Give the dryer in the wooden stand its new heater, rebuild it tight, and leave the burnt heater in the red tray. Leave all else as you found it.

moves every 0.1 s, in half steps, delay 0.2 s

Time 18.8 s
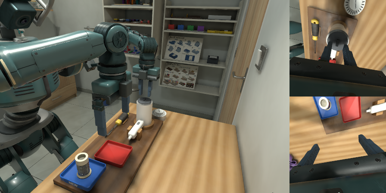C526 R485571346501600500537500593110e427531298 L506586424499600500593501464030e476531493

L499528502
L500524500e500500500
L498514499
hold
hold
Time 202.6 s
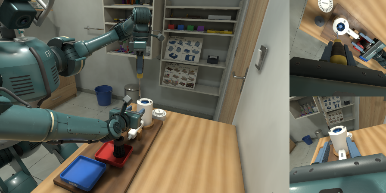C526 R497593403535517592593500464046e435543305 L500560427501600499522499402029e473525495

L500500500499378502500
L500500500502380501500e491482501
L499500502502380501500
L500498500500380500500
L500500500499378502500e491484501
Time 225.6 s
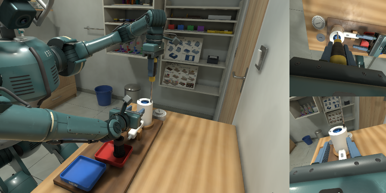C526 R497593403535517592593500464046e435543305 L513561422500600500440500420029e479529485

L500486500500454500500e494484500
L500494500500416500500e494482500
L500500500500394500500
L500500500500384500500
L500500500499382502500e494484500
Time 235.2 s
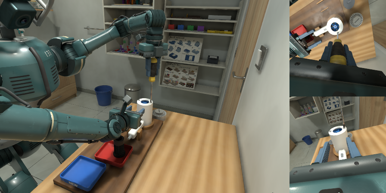C526 R497593403535517592593500464046e435543305 L513561421501600501595499530029e476520486

L500502500501620498500e504512501
L500502500500622500500
L501502498498622499500e504512501
L500502500498622499500
L500502500498620499500e503510503
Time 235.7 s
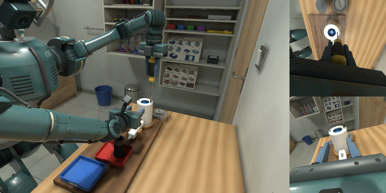C526 R497593403535517592593500464046e435544305 L513562422501600500569499428029e477524486

L500502500500622500500
L501502498500622500500
L500502500500620500500e504512500
L500502500498614499500
L500500500500598500500
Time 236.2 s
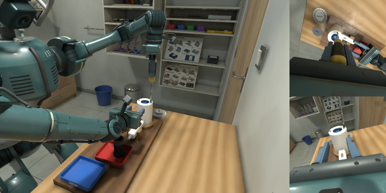C526 R497593403535517592593500464046e435544305 L513562422500600500466500406029e479527486

L500492500500556500500
L500486500499504502500
L500486500500454500500e497486497
L500494500500416500500e494482500
L498498499500394500500
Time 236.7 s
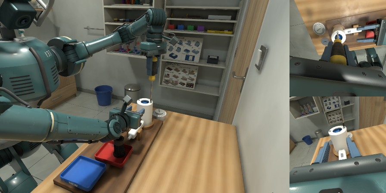C526 R497593403535517592593500464046e435543305 L513560422500600499440499420029e479527485

L500500500500386500500
L501500498500382500500e496488500
L501500498500380500500
L498500499499378502500e494484500
L500500500499378502500
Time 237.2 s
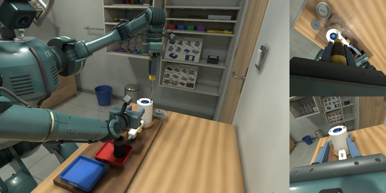C526 R497593403535517592593500464046e435543305 L513560421501600500538499408029e478524486

L500498500500378500500
L500498500500380500500e494484498
L500500500499378502500
L500500500499380502500e492484497
L500500500502378501500
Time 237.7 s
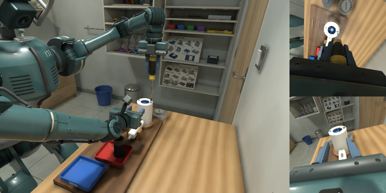C526 R497593403535517592593500464046e435543305 L513560421501600500600499494029e476521486

L500498500502378501500
L500500500500380500500e492484497
L500500500500378500500
L500500500499380502500e492482497
L500500500499380502500
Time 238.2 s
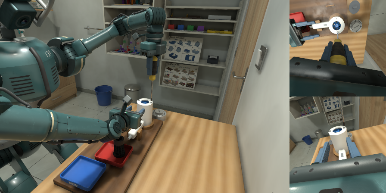C526 R497593403535517592593500465046e435544305 L513560421500600501539499592029e474517484

L500500500500378500500e491482497
L500500500500380500500
L500500500500388500500e491482497
L501500503500402500500
L500498500500438500500
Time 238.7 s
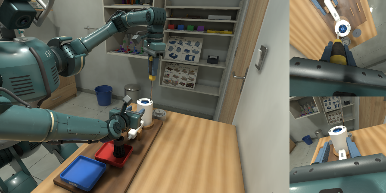C526 R497593403535517592593500464046e435543305 L513560421500600500445499584029e472512484

hold
L500500500
L500500500500500500500
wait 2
L500508500500506500500
L500516500500518500500
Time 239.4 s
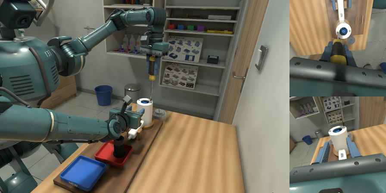C526 R497593403535517592593500464046e435543305 L513560421500600500425500566029e471511484

L500512500500550500500
L500504500500582500500e506510502
L500504500500606500500
L500504500500618500500
L500504500500622500500e508516503
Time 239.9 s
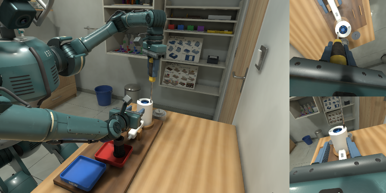C526 R497593403535517592593500464046e435543305 L513561421500600501470499595029e473514484

L500502500500620500500
L500502500500622500500
L500502500498620499500e507516505
L500502500498620499500
L500502500498620499500e505512504
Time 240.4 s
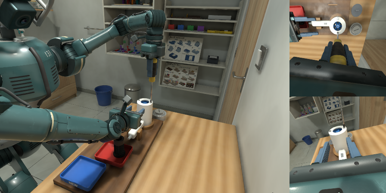C526 R497593403535517592593500464046e435543305 L513562421500600501573499569029e475519485

L500502500500624500500
L500502500500622500500
L500502500498622499500e503512503
L500502500498622499500
L500502500498622499500
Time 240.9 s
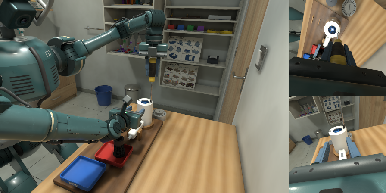C526 R497593403535517592593500464046e435544305 L513562422501600500594499465029e477522486

L500502500498622499500e506514502
L500502500498620499500
L501502498500622500500
L501502498500620500500e504512500
L500502500500620500500
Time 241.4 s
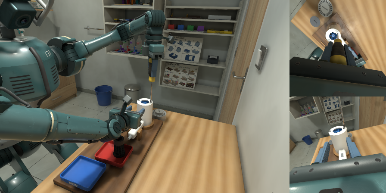C526 R497593403535517592593500464046e435543305 L513562422501600500509500400029e478526486

L500502500498612499500e502508501
L500500500498598499500
L500492500500554500500
L500486500500506500500
L501486498500468500500
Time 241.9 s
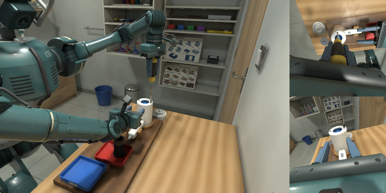C526 R497593403535517592593500464046e435544305 L513561422500600499429500430029e479528486

L500494500500440500500e496488500
L500500500499410502500
L498500499499390502500
L500500500500382500500e496488500
L500498500500380500500
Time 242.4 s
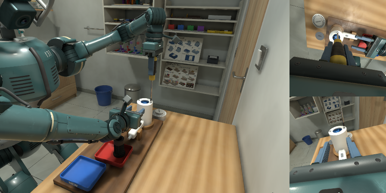C526 R497593403535517592593500464046e435543305 L513560422500600499485499401029e478526486

L498498499500378500500e494484500
L498500499499380502500
L500500500499380502500e494484498
L500500500501378503500
L501500498502380501500
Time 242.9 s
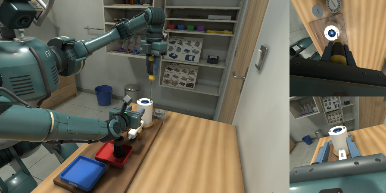C526 R497593403535517592593500464046e435543305 L513560422501600499582499442029e477522486

L500500500500380500500e492484497
L500500500500378500500
L500498500500382500500
L500500500500402500500e495486496
L500502500499426502500
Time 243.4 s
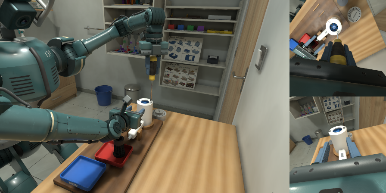C526 R497593403535517592593500465046e435544305 L513560421501600501588499547029e475519485

L500508500499462502500
L500514500500498500500
L500512500500534500500
L500504500500562500500
L500502500498590499500e503508503
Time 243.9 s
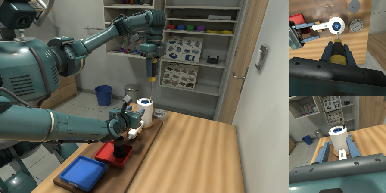C526 R497593403535517592593500464046e435544305 L513562421500600501575499566029e475519485

L500502500498610499500
L500502500498618499500
L500502500500620500500e505514504
L500502500500622500500
L500502500498620499500e503512503
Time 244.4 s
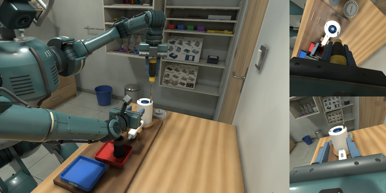C526 R497593403535517592593500464046e435543305 L513562422501600500597499475029e476522486

L500502500498622499500
L500502500498624499500
L500502500500624500500e503510503
L500502500500626500500
L500502500500624500500
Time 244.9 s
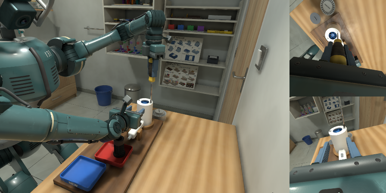C526 R497593403535517592593500464046e435543305 L513562422500600499521499402029e478525486

L500502500500622500500e504512500
L500502500500606500500
L500502500500584500500
L500502500500550500500
hold
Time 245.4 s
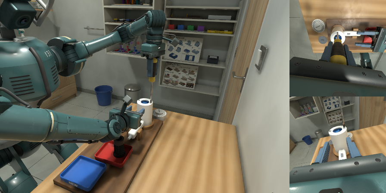C526 R497593403535517592593500464046e435544305 L513562422500600499433499426029e479528486

L500502500500508500500
hold
R500498500 L500500500
R492490504 L500494500500498500500
R482478508502500501500 L498486499500492500500
R465456515504500500500 L494478500500490500500
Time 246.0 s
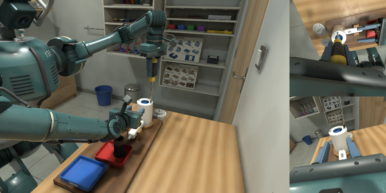C526 R497592403535517592593500465046e435543305 L513562422500600499429499429029e479528486

R449436522508500496500 L485480499500490500500
R440422525508500496500 L462488499500482500500e490488511
R437418528508500496500 L436496495500474500500e484486520
R441424527508500496500 L417500495500470500500
R446434525507498498500 L406500495500470500500
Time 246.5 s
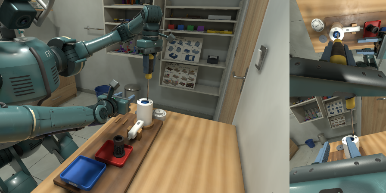C526 R484575409536511593593500464046e428545296 L505558421500600499440499420029e477526488

R458450516505498498500 L402500494501470503500
R472464511505500498500 L404500495501468503500
R485480505 L422500497499472502500e486484510
R495492502 L448500498499480502500
L473500499499490502500
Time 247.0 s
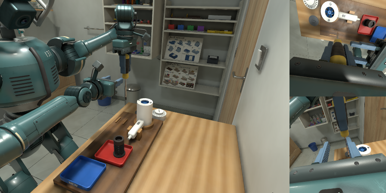C526 R474563413536506593593500464046e424565293 L481558419501600499464500407029e473523492

hold
L500498500500498500500
hold
hold
R504500508500500500497
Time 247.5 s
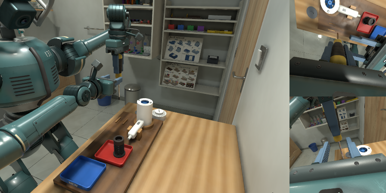C526 R474563413536506593593500464046e424565293 L478558419500600499469499405029e473522493

R506500517
R510502525
R511502528500500500497
R509504527
R507502522
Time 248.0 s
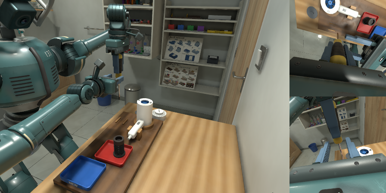C526 R476563418536506593593500464040e427569297 L478558419500600499469499405029e473522493

hold
R501500503
hold
R500500500500500500472
hold
L500500500
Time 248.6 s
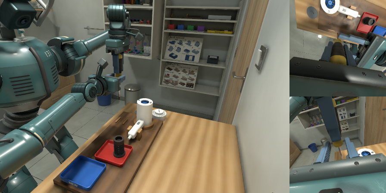C526 R477563421536506593593500464040e429571300 L478558419500600499469499405029e473522493

hold
hold
hold
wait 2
L500500500500500500517
hold
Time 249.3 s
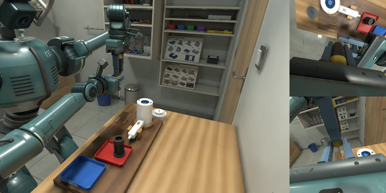C526 R477563420536506593593500464026e429571300 L478558419500600499469499405029e473522493

hold
hold
L500492500
L500474500
L500444500
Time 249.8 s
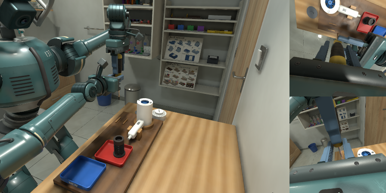C526 R477563421536506593593500464026e429571300 L478558419500600499469499405046e473522492

R500500500 L500414500503500499500
L503406503503494499500e489456479
L506422507502484501500e477454492
L519450528500472500500e465462515
L537480556500466500500e465488538
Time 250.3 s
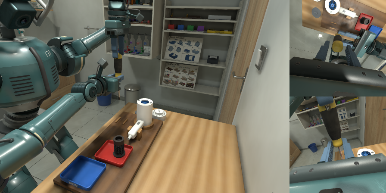C526 R477563421536506593593500464026e429571300 L478538420500600500474500403046e470513489

R499510502492500504500 L554496579500462500500e469512550
R500530504478500507500e511464500 L565500596500460500500e470520553
R500556504460500515500 L569504602500458500487e471522551
R499582504440500523500 L570512605501460498500e473522545
R497598503428500529500 L561536590501460498487e476530542
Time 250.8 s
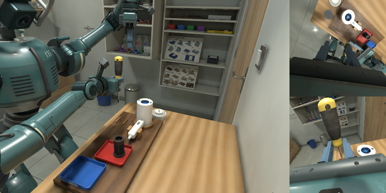C526 R477570421535523591593500464026e431564301 L492535441499600499510499400043e461515501

R495604502423500529500 L547570569501460498500e486544539
R494600500423500529500 L530600541500460500500e493554536
R493598495423500529500 L513618517502460501500e495556532
R492596493425500530500 L500624504500460500500e494556528
R492592493425500530500 L498624499500460500500e494550523
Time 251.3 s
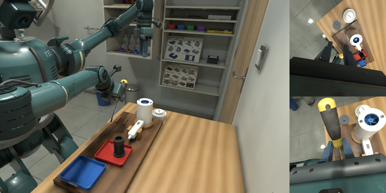C526 R476597422520583553593500464026e443544321 L503556457500600500546500411030e457527511

R492582493433500526500 L498624499500460500500
R493570495446500520500 L499628497500460500500
R495558496465500513500 L499626497498460499500e500556511
R499548497485500505500 L499624497498460499500e502550507
R501538498 L500620500500460500500e503536503
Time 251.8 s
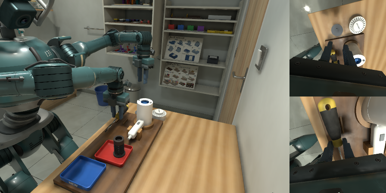C526 R474618420500600502593500463026e447545351 L503590457500600500575500434030e456540516

R500528500500500500500 L500616500500460500500e507528498
R500516500 L498598499500466500500e510524495
L500568500498474499500
L500538500498484499500
L500516500
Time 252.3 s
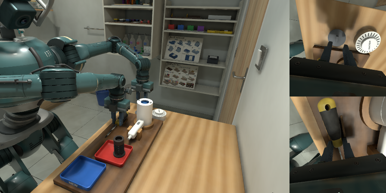C526 R474624420500600500593500463026e447548353 L503618457500600500592500461030e458547516

hold
hold
R500506500500500500515 L499516502500500500490
L497536503
L497542503
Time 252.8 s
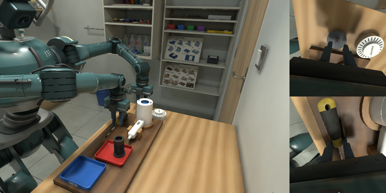C526 R474624420500600500593500463029e447548353 L503621457500600500593500464025e458548516

R502496501 L497534501500500500480
R500476500 L500520500
R499458497
R494448483
R488450468
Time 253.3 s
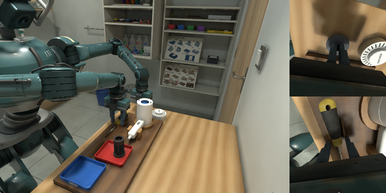C526 R474620420500600500593500463041e447546352 L502628458500600500593500464007e459549515

R485470458
R484488458
R489500472
hold
hold
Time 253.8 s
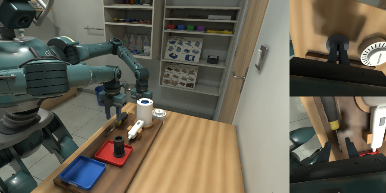C526 R471613411500600500593500463041e447540341 L502628458500600500593500464007e459549515

hold
hold
R506492496515500493500 L500484500
R511482487533500486500 L500464500
R516472478547500483500 L500430500
R516468478554500480500 L500402500
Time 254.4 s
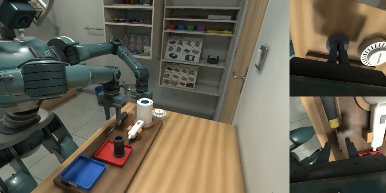C526 R471612410503600507593500463041e446540333 L502626458500600500593500464007e458549516

R519466477557500478500 L500384500
R518462475558500476500 L501382498502502501500
R519460473558500476500 L502394482
R518460475560500477500 L504414459
R518460475559500479500 L510448427e551456453
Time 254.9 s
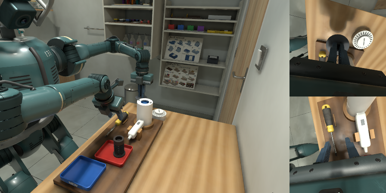C526 R476603404521581554593500464041e433550302 L502599457500600500593500464007e457545516

R517458472557500478500 L513476400e565448432
R516462474549500482500 L515492388e568454420
R512472479540500485500 L513500394e559464420
R506484489522500491500 L510502421e542480437
R501494496 L506500449
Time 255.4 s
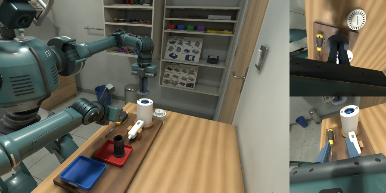C526 R480592396533541585593501464041e417570288 L505588434500600501593500464007e473534499

L503500475
hold
hold
hold
hold
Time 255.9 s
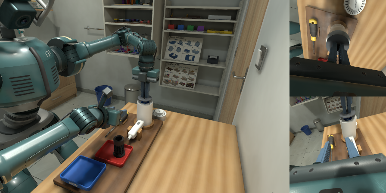C526 R481591395534534588593500464041e416573287 L506589424500600500593500464007e476532493

hold
L502502501
L502508501
L502514501
L500516500
L500514500
L500510500
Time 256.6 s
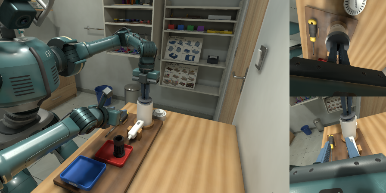C526 R481591395534534588593500464041e416573287 L507591424500600500593500464007e476533493

hold
hold
L500500500500498500517
hold
L500500500500500500500
hold
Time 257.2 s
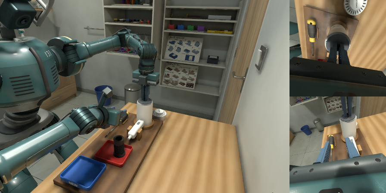C526 R481591395534534588593500464041e416573288 L507592424500600500593499464013e477534493

L499498502500500500505
L501486503
L504474506500498500515
L520476522500492500500
L537486544500484500522
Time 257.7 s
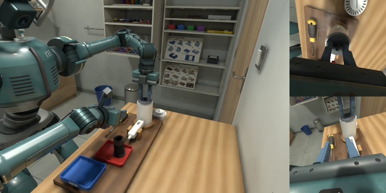C526 R481591395534534588593500464041e416573288 L507590425500600500593500464033e476533494

L558496568500476500500e485506524
L573502585500468500522e485508524
L571508584500468500500e489510519
L559518571500474500521
L538550546501484498500
